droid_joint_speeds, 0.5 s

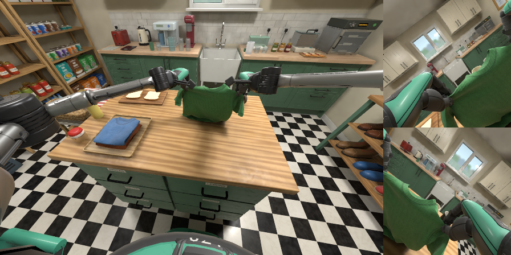R joints 114 37 -123 96 -143 42 -91, 646 -117 1123, 42 5 -91, 90 9 42, 0, tips 15 39 125, 22 50 126, 7 48 126, -13 47 121, -28 49 109. L joints 80 45 -82 94 26 -42 63, 663 122 1123, 50 -12 -86, -84 18 -52, 0, tips 15 -37 126, 22 -52 126, 3 -51 126, -13 -47 122, -28 -49 109. Torso joints 357. Base. Head 9 43. Camera 95 12 1418, 70 11 -70, 15 -99 0

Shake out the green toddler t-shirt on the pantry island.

[-0.11, 0.08, -0.06, 0.38, -0.20, 0.36, 0.31, 1.00, 0.000, 0.000, 0.000, 0.000, 0.000, 0.000, 0.000, 0.000, 0.000, 0.000, 0.000, 0.000, 0.000, 0.000, 0.000, -0.29, 0.22, 0.00, 0.44, -0.34, -0.14, 0.26, 1.00, 0.000, 0.000, 0.000, 0.000, 0.000, 0.000, 0.000, 0.000, 0.000, 0.000, 0.000, 0.000, 0.000, 0.000, 0.000, 0.002, 0.000, 0.000, 0.000, 0.00, 0.00]
